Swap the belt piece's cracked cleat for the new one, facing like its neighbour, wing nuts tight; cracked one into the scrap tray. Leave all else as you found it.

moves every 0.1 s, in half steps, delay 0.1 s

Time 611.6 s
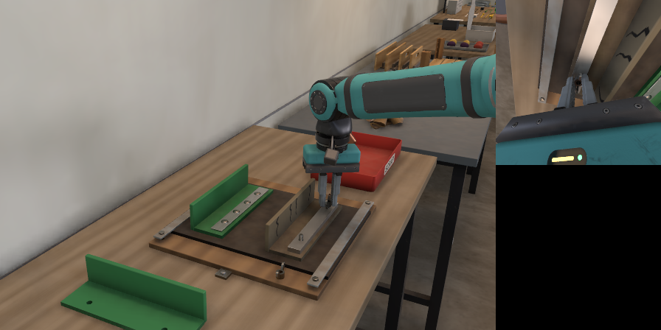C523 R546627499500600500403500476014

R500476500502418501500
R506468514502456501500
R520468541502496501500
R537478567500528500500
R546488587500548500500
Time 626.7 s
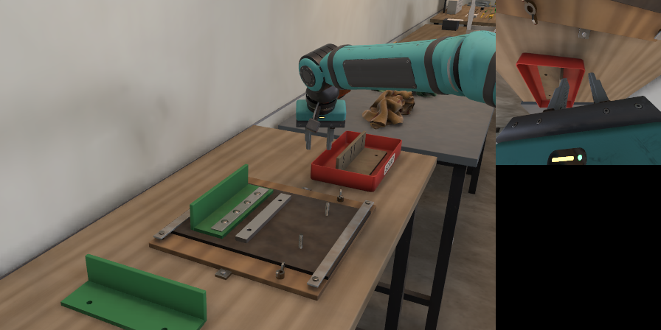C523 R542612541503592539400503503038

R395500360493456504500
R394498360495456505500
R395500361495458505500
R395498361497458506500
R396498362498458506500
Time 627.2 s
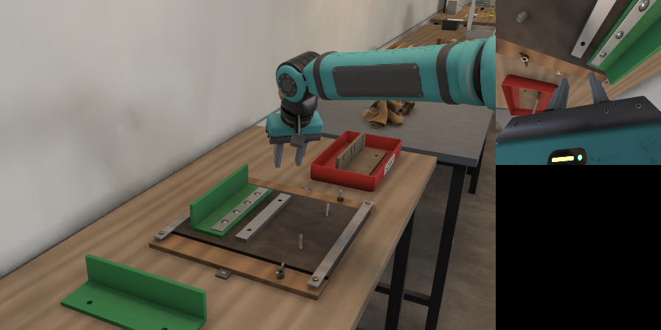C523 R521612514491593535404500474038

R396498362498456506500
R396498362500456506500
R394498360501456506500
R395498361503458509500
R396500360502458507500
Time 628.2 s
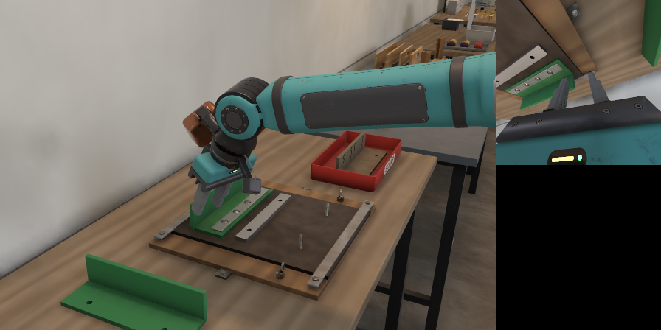C523 R479612460465590527434497425038

R396498361508458510500
R401498367509460511500
R410500380510464510500
R430512408507474508500
R453524438505482507500
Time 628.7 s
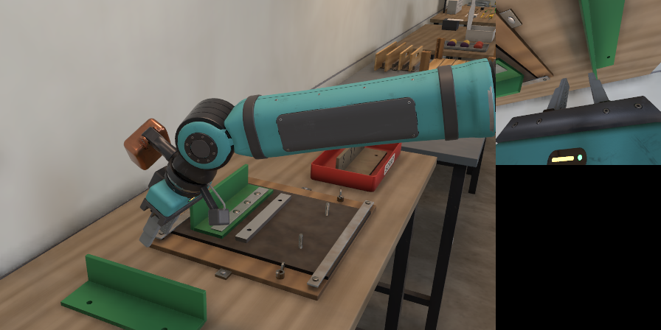C523 R460612435454586523455500411038

R476524467
hold
hold
hold
R501498499500500500500
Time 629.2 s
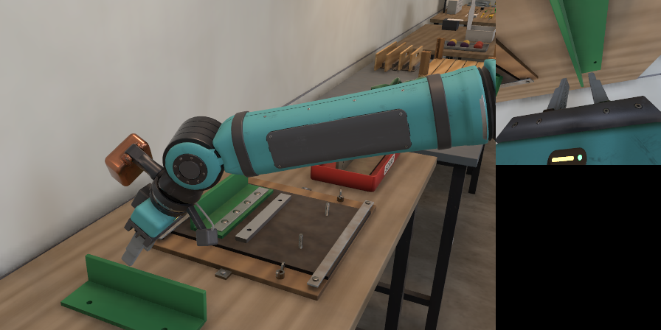C523 R457616431452585522459500409038

hold
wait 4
R503496503
hold
hold
hold
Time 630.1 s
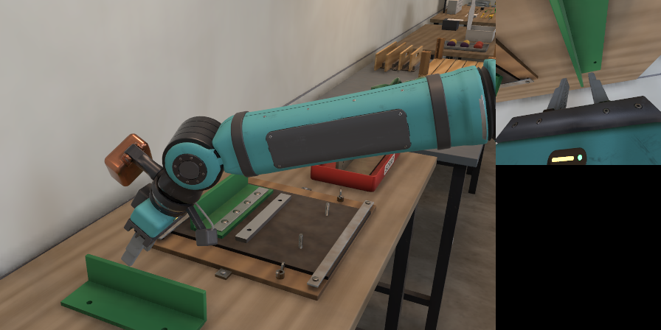C523 R457615431452585522459500409038

R503498500
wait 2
R504516501500502500500
R504536501500504500500
R504558501
R503566500
R503566500
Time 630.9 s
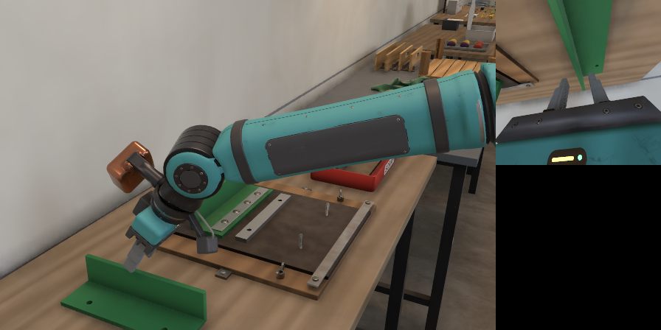C523 R458622431452585523457500410038

R503558500
R503540500
hold
R503506500
hold
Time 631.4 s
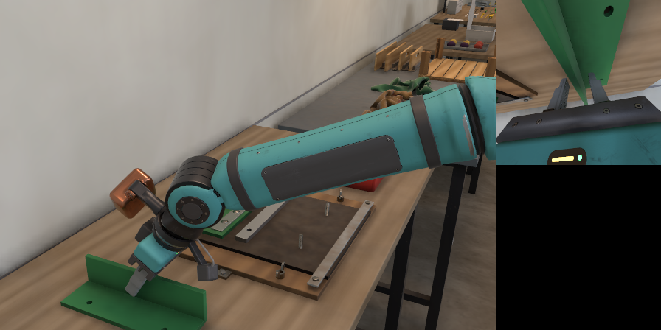C523 R458631431452585523457500410038

hold
hold
R501498501500500500462
hold
hold
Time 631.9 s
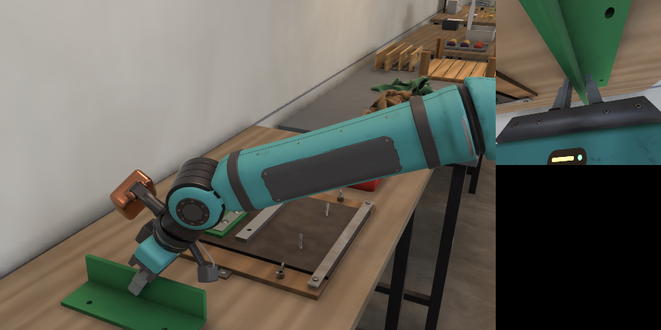C523 R458631431452585523457500410009

hold
R503494500
R503476500
R503452500
R503414500
R507386504499498501500
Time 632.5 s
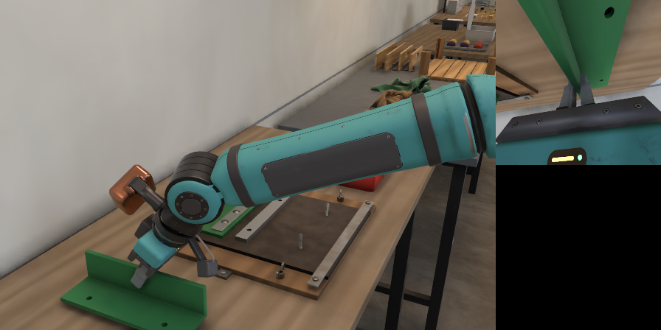C523 R458628431453585523457500410009

R528380520499484501500
R551392542499468501500
R574426562501450501500
R590458575501440501500
R599482582501434502500
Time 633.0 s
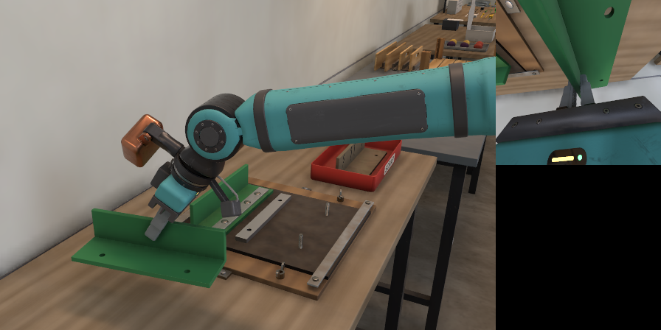C523 R467608439449585511479500402009

R605492586500430500500
R607494590501428502500
R611494590501426502500
R614496593501426502500
R617496593500424500500
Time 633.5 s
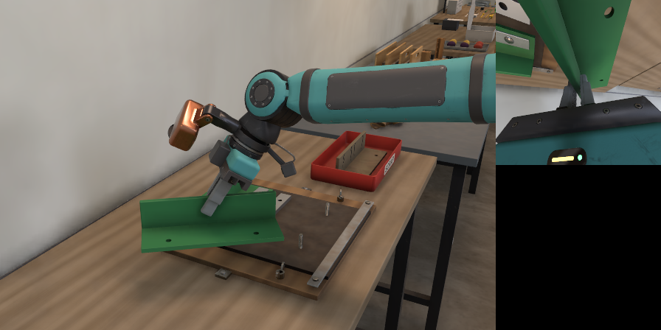C523 R486607455448585488523500403009

R618496595500424500500
R619496595498424500500
R620498596498424498500
R622498596498424498500
R612512587501430498500
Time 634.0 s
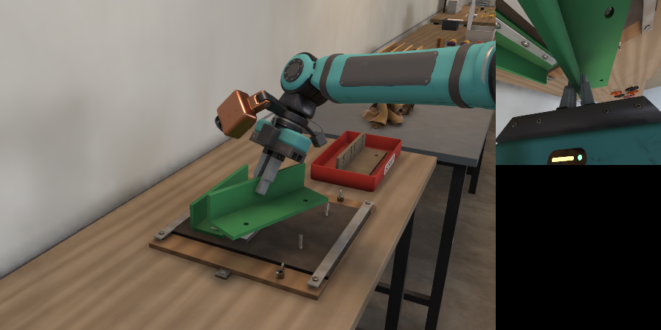C523 R512607476462585462572501431009

R600532576499440497500
R570548554499458497500
R542558531499474497500
R519546512
hold
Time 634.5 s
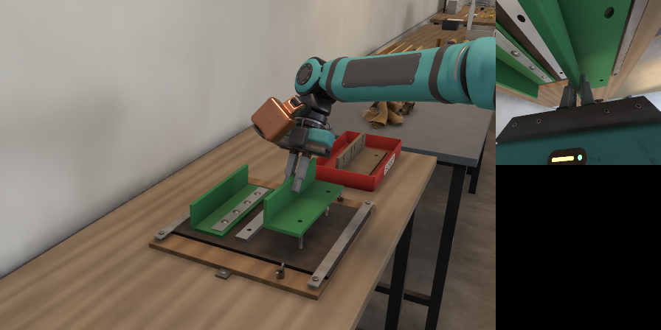C523 R525616487475584453589501454009

hold
hold
R501498498
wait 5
R501496496
R500496494
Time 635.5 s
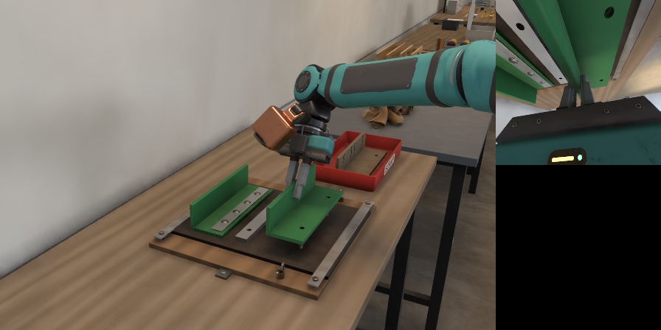C523 R525617487476585453589500454009

hold
hold
hold
R501500498
R501506498
R500512497
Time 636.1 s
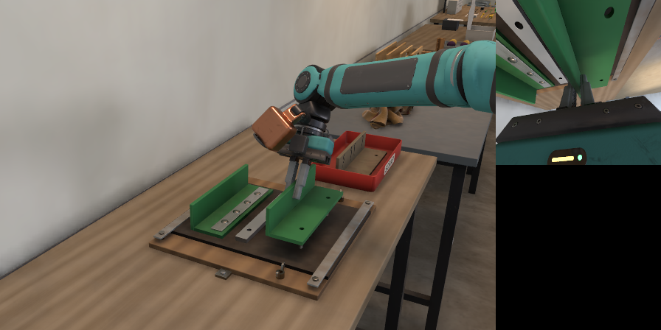C523 R525618487476585453589500454009

R500518497
R500524497
R501532498
R501532498
R501530498
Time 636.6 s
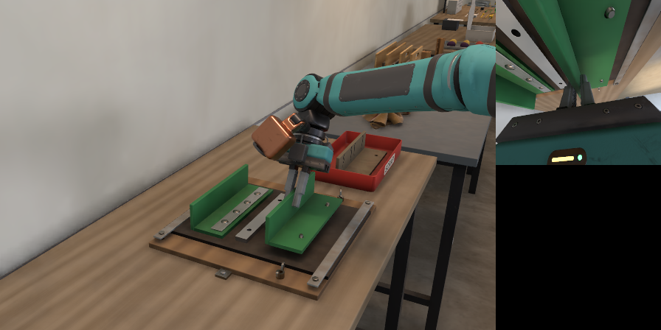C523 R525624487476585453589500454009

hold
R501510498
hold
hold
R500500497500502500517
hold
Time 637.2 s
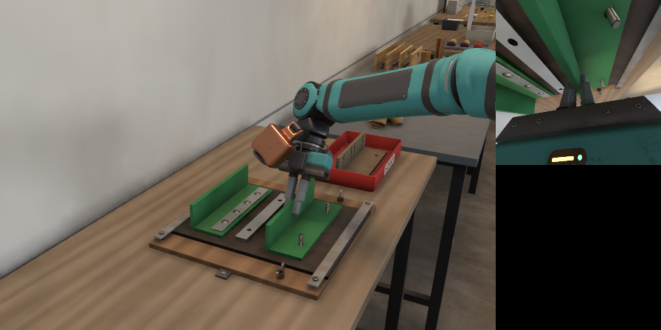C523 R525626487476585453589500454009

hold
R500498497500500500500
hold
hold
R501476498500500500516
R497454500
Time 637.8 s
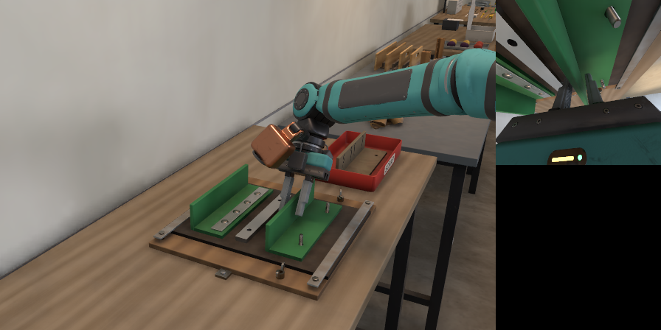C523 R525626487476585453589500454038

R481432510
R459432523503500500500
R437462536
R426504542
R441536534501500498500
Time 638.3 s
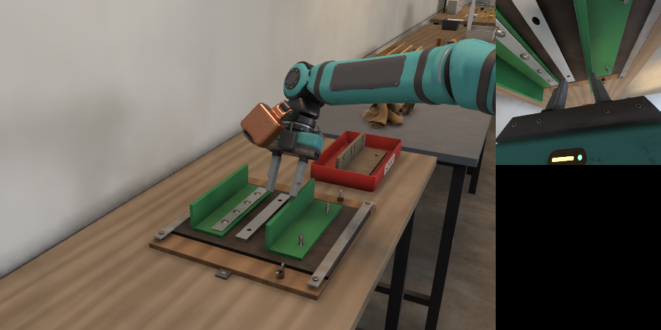C523 R517617492476585454589500454042

R464550519
R485538505
hold
hold
hold
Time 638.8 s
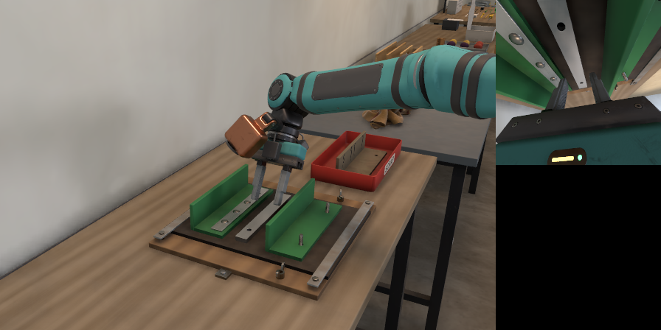C523 R512624494476586454589500454042

hold
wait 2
R500514497
R500530497
R500542497
R500544497
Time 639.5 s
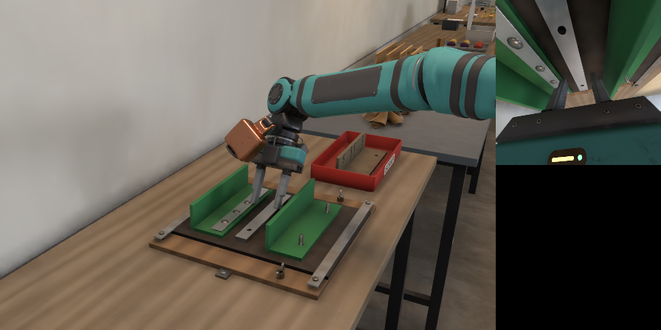C523 R512628494476586454589500454042

R500532497
hold
hold
hold
hold
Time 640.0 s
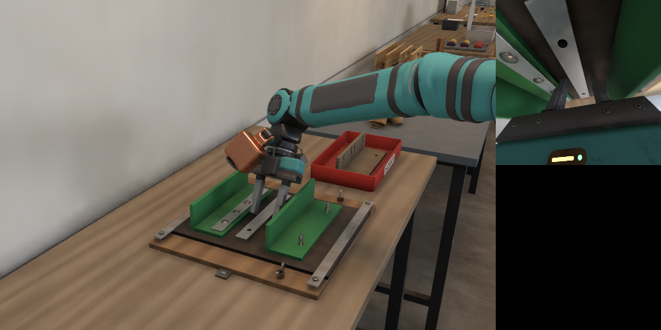C523 R512632494476586454589500454042

R501498499500500500460
R501498499500500500460
R500498497500500500471
hold
R500494497
R500478497
R501454499
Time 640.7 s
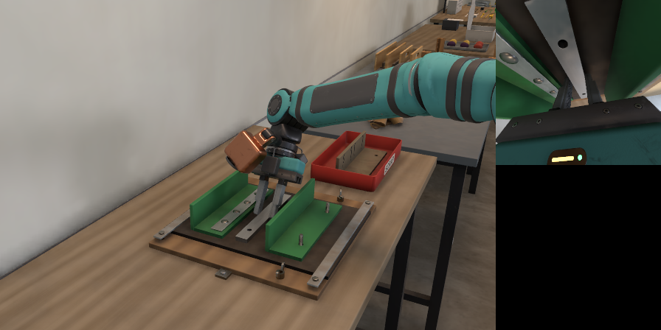C523 R512632494476586454589500454025

R503420497
R511398494
R538406478
R571428462
R600458447
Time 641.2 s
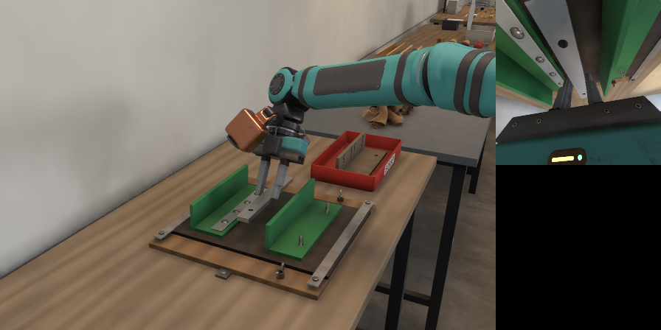C523 R513619493476586454589500454025

R611480441
R606508444
R588532452
R559548469
R531552482
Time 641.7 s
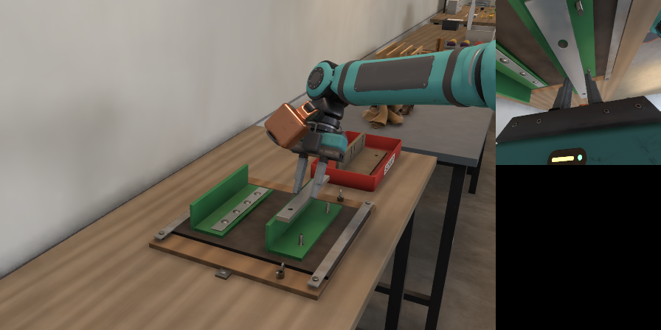C523 R534617483476586454589500454025

R514538493
R505520497
hold
hold
hold
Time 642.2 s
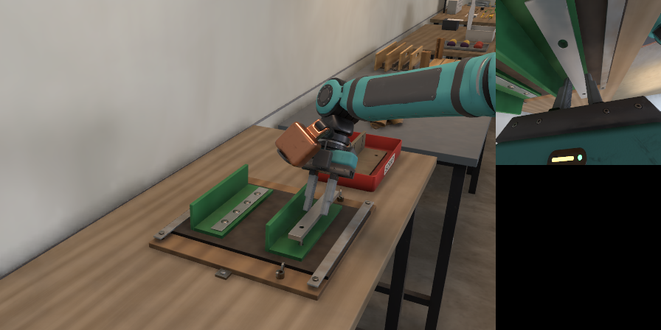C523 R537623481476586454589500454025

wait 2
R500504497
R499510499
R499518499
R500524497
R501528499
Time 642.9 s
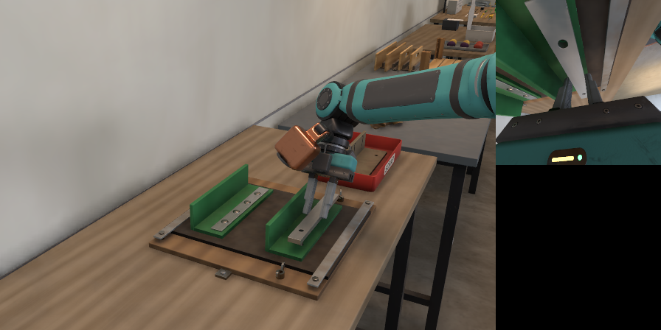C523 R537626481476586454589500454025

R501530499
R501522499
hold
hold
hold
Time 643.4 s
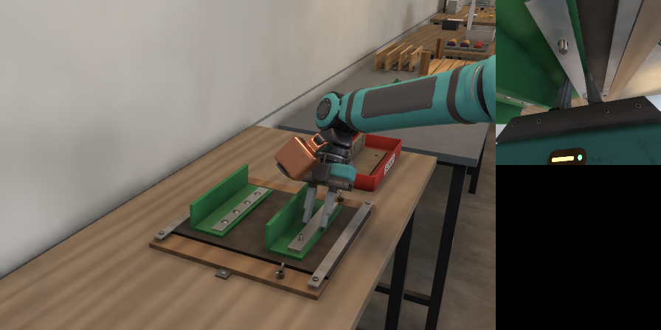C523 R537630481476586454589500454025

R501500499500502500511
hold
hold
R500498497
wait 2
R501476498
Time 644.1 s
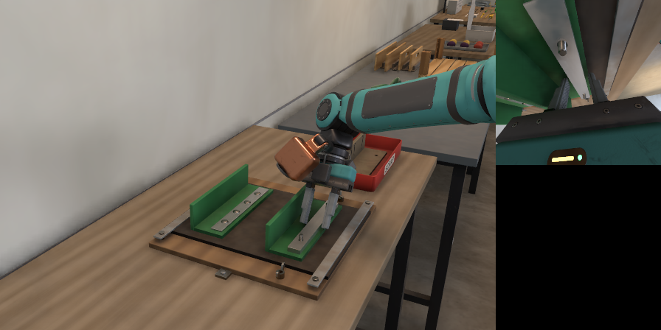C523 R537631481476586454588500453036

R502454501500504497500
R508440515499528483500
R518442528497556466500
R524458543497584453500
R530478551495600445500
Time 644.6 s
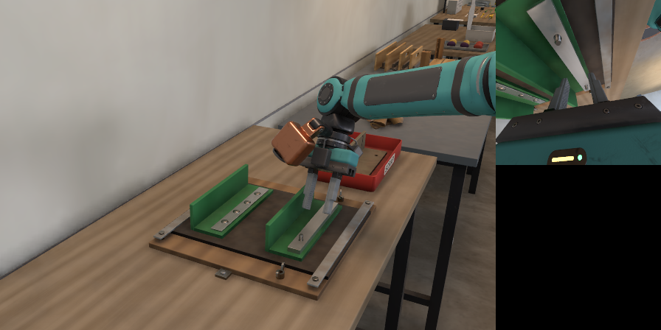C523 R539622485478588458574487434036

R531490558496610444500
R533498559498616445500
R534500561501618448500
R535500558504620452500
R532500561505622456500
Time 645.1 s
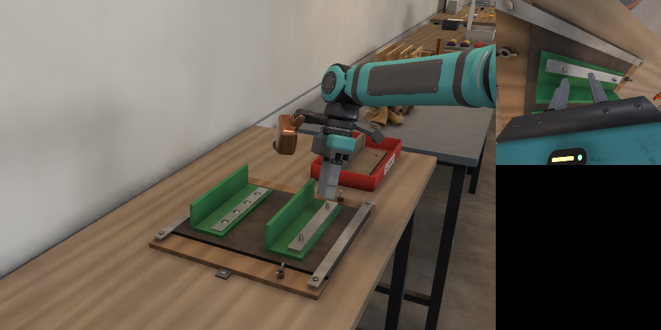C523 R545621497485595472498471404036

R533500559507622459500
R533500560509624462500
R533498560511624465500
R533498560511626469500
R532500560514626474500
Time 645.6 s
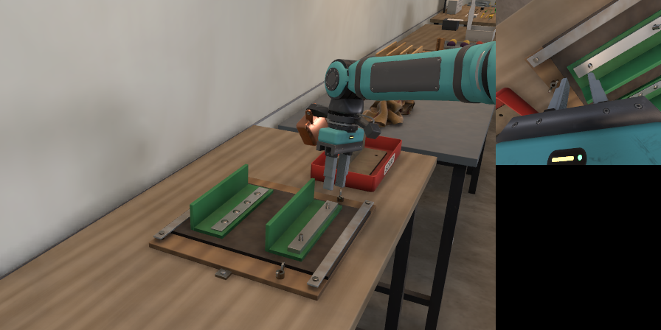C523 R551621510492599486421486441036

R533504558516624477500
R531508554518616480500
R523524542515590486500
R516538527511558492500
R508534512506530496500
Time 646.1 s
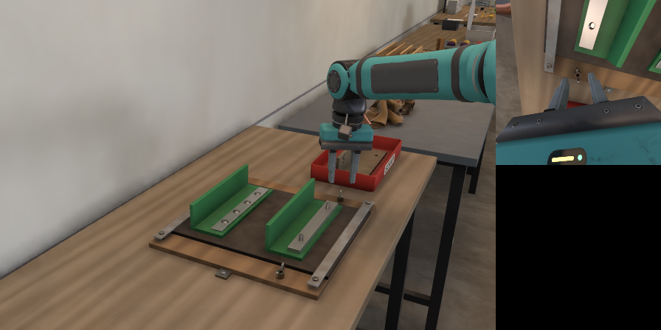C523 R557625520499600499400499508036

hold
hold
hold
hold
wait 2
R500514498500500500496
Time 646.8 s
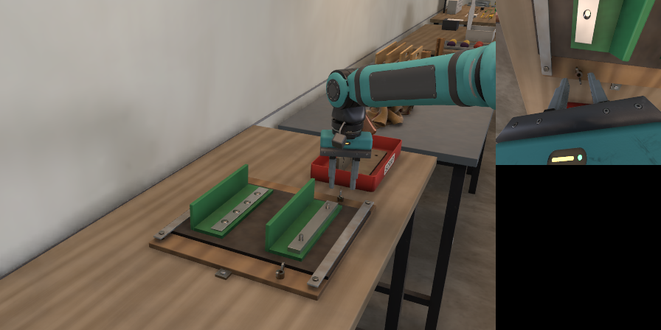C523 R557627521500600500401500513036

R500530500
R500542500500498500500
R500542500
R500528498
R500514498
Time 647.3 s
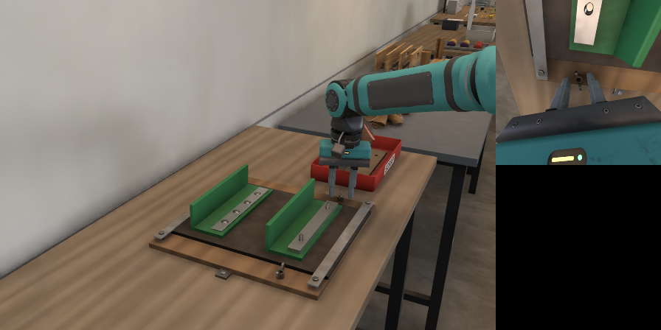C523 R557634521500600500401500512032

hold
hold
hold
hold
R502498498500500500468
hold
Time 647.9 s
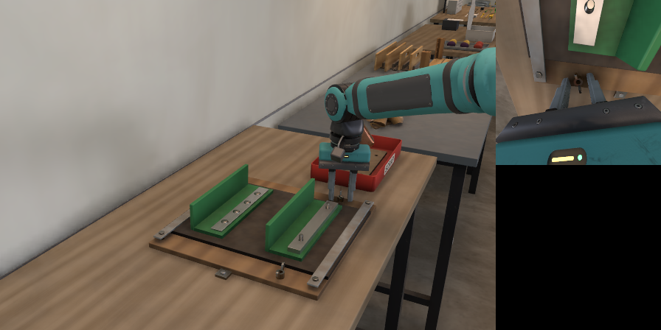C523 R557635521500600500401500512024

hold
hold
R500488498
R500472498
R497448490
R491426479
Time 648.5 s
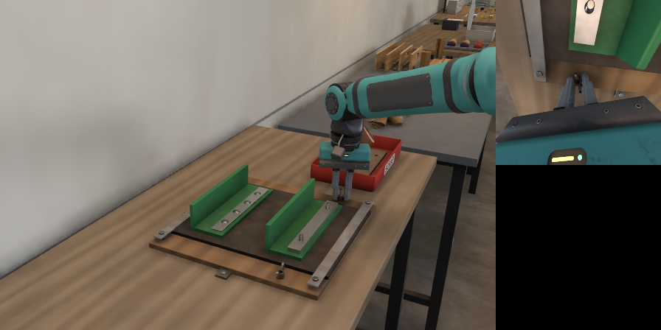C523 R557633521500600500401500512015

R481424458
R467444430
R457466411500502500500
R451484399
R456498411
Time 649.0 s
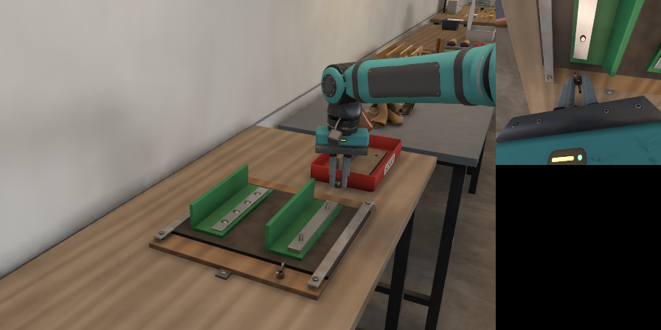C523 R551622510500600500401500513015

R467510432
R480514456
hold
hold
R499500496
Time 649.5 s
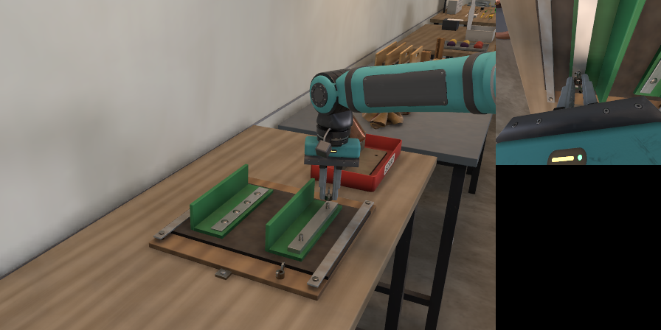C523 R546624499500600500401500513015

hold
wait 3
R502504498
R502510498
R502518498
R502518498500504500500
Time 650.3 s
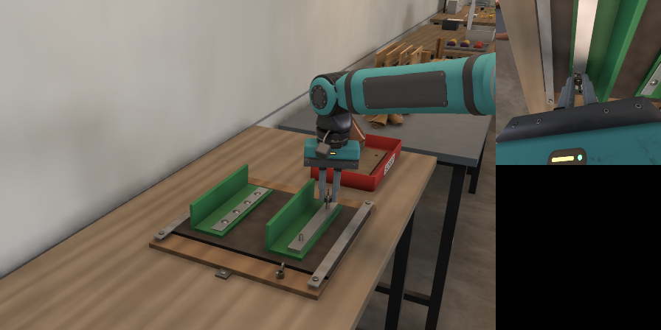C523 R546625499500600500401500513015

R500514498500520500500
R500506498500542500500
R500502498500574500500
R502502498500600500500
R501502497500618500500
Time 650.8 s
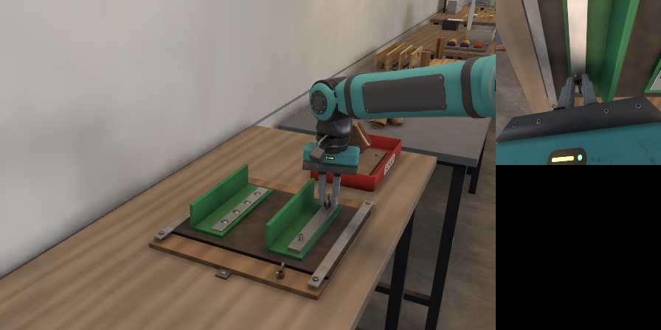C523 R546628499500600500407500538015

R501502497500626500500
R500502497500630500500
R500502497500630500500
R499502497500622500500
R501500498500608500500
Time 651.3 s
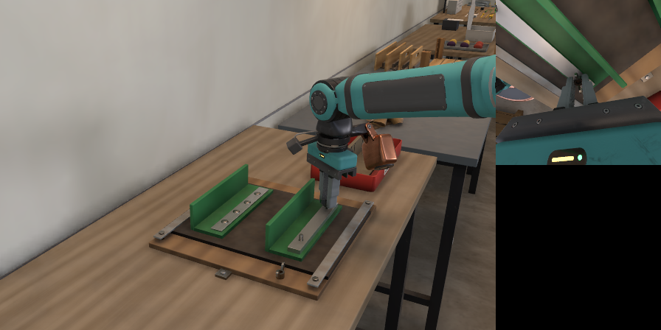C523 R546628499500600500468500595015

R500498498500580500500
R500494498500550500500
R500492498500526500500
hold
hold
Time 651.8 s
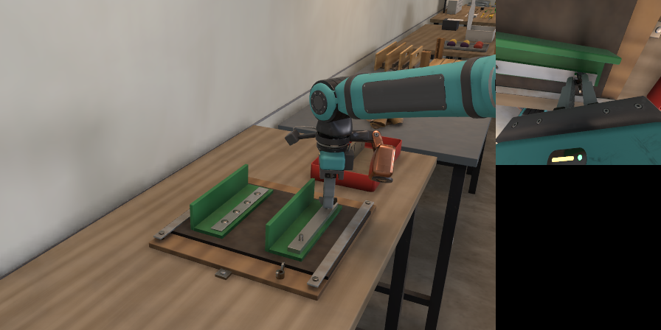C523 R546628499500600500512500599015

hold
hold
R500492498500500500531
hold
hold
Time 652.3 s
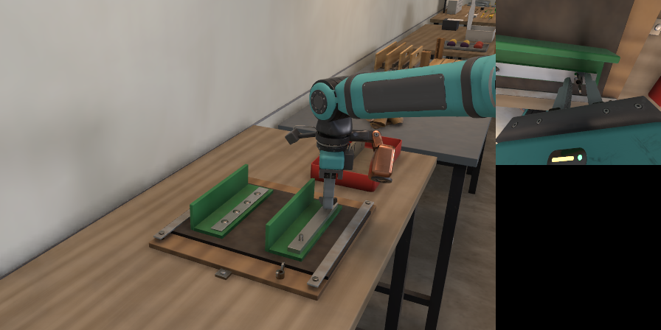C523 R546627499500600500513500599046

hold
R501498496
R501490490
R504484481
R521484475500490500500
R540490469500478500500
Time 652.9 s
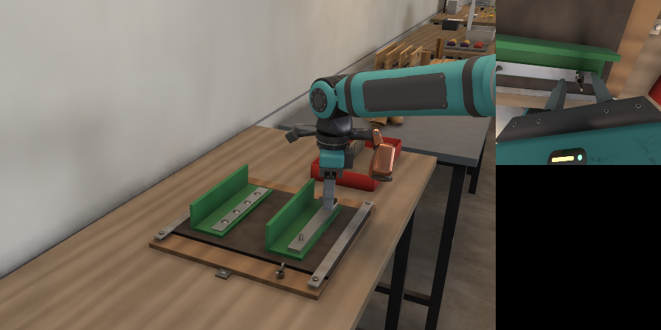C523 R546626498500600500513500599046

R541494459500470500500
R528496451500466500500
R500498452500464500500
R476498458500464500500
R457500474500464500500
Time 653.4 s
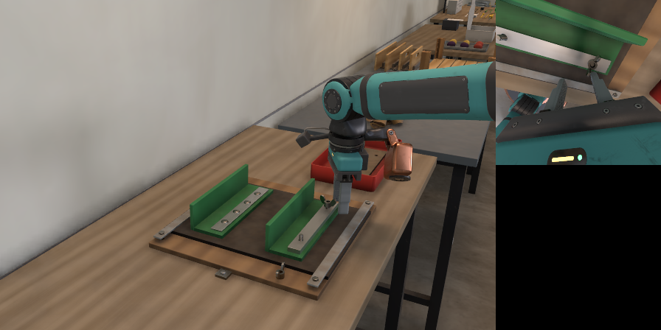C523 R551625490500600500492500600046

R448500493500464500500
R455498515500464500500
R471498535500464500500
R500498548500464500500
R528498551499464502500
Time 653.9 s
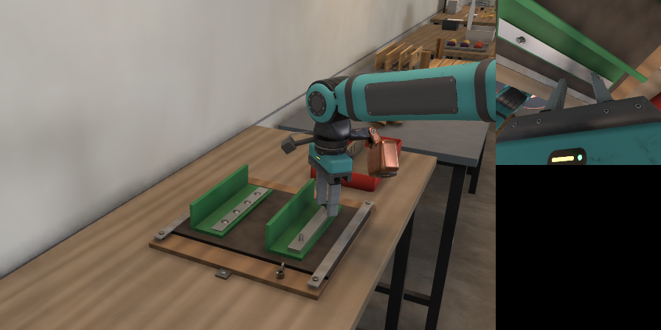C523 R543625491501600500468500595045

R551498542499464502500
R566498528502464501500
R566498506502464501500
R555498483503466499500
R531498463501466498500
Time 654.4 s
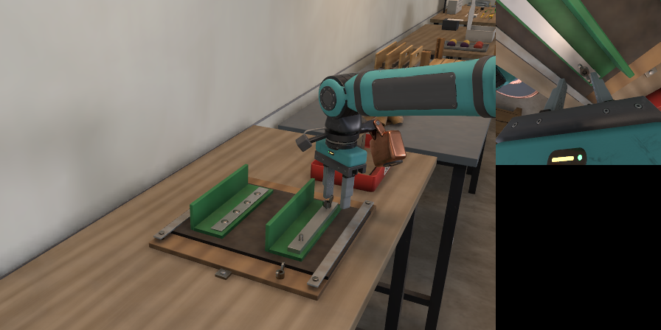C523 R553625497500600499445500583046

R505498450501466498500
R481498453500464500500
R461498462500464500500
R454498485500464500500
R455498508500464500500
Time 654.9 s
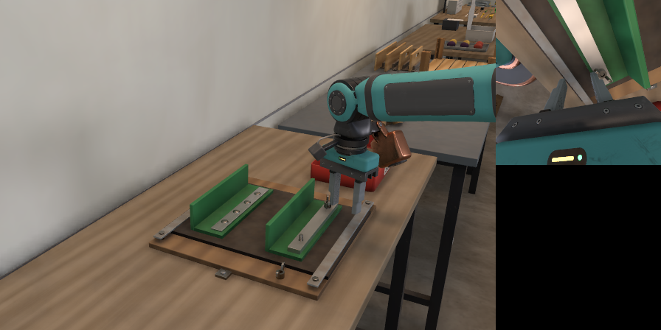C523 R552625490500600500427500568046

R471498537500464500500
R490500554500464500500
R514498564501464502500
R535500561501464502500
R550498543501464502500
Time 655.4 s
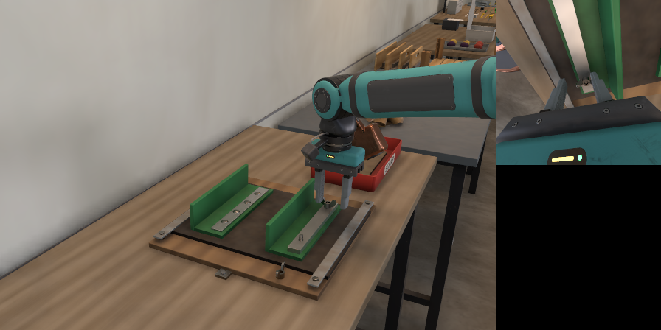C523 R548625498501600500412501547046

R555498519500466500500
R547498488500466500500
R535498463502466499500
R515498449502464499500
R492498444500464500500
